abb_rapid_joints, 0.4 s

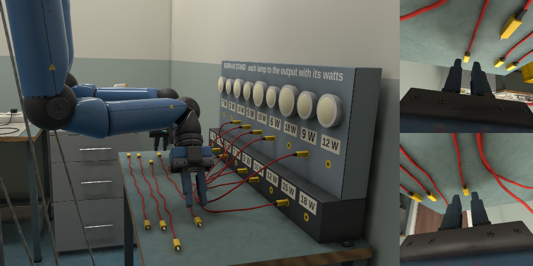R joints -22 -2 93 -34 -104 108, 393 -217 46, -1 -59 -81, 100 -1 0, 21. L joints -9 -5 96 -36 -96 96, 398 297 46, 0 59 -81, -100 1 1, 21. Torso joints 781. Base. Camera 186 -963 361, 27 94 -20, 96 -27 3
T_ROB_R: MoveAbsJ [-22.4,-2.3,92.7,-33.8,-103.6,108.5], vmax, fine, tool0;
T_ROB_R: g_MoveTo 20.8;
T_ROB_L: MoveAbsJ [-9.0,-5.3,95.7,-35.8,-95.5,96.4], vmax, fine, tool0;
T_ROB_L: g_MoveTo 20.8;
Set_torso [781.1];
Set_base [0.0,0.0,0.0];

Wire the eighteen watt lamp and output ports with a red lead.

T_ROB_R: MoveAbsJ [-20.3,-2.5,88.2,-33.8,-98.5,109.4], vmax, fine, tool0;
T_ROB_L: MoveAbsJ [-6.5,-4.9,90.9,-35.5,-90.1,97.2], vmax, fine, tool0;
